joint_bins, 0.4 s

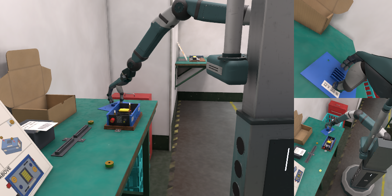R joints -58 69 71 3 4, 412 605 29, -4 2 -100, 57 82 -1, 52, tips 15 14 125, 21 80 125, 4 80 125. Torso joints 719. Base. Camera -835 489 376, 97 -4 -26, -5 -100 -1

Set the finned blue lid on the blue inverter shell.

128 133 125 125 129 137 128 128 128 128 128 128 128 128 128 128 128 128 128
